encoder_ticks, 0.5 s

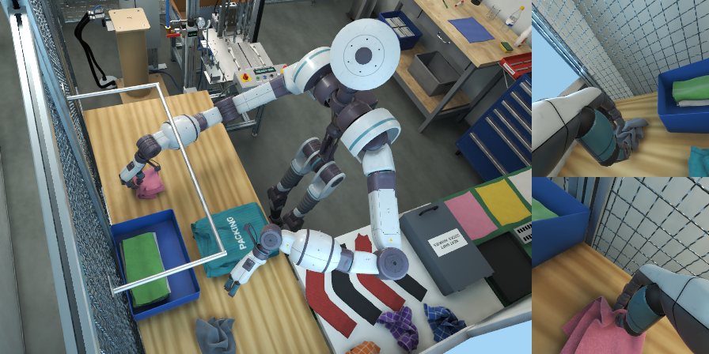R joints 47 24 -29 67 27 -68 18, 834 -285 41, -13 1 -99, 99 -4 -13, 2, tips 16 44 152, 29 65 154, 5 68 154. L joints 55 64 -60 114 26 -76 78, 675 388 219, 16 7 -98, -88 -44 -17, 40, tips 21 -28 153, 30 -88 154, 5 -88 155. Torso joints 568. Base. Camera 1042 704 1669, -41 -39 -82, -85 49 19
2581,2320,1723,2805,2358,1278,2251,2,16,44,152,29,65,154,5,68,154,2674,2777,1368,3341,2339,1184,2934,40,21,-28,153,30,-88,154,5,-88,155,568,0,0,2048

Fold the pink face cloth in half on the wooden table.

2591,2314,1722,2785,2359,1284,2243,31,21,32,153,30,83,155,6,84,154,2674,2777,1368,3342,2339,1184,2934,40,21,-28,153,30,-88,154,5,-88,154,568,0,0,2048
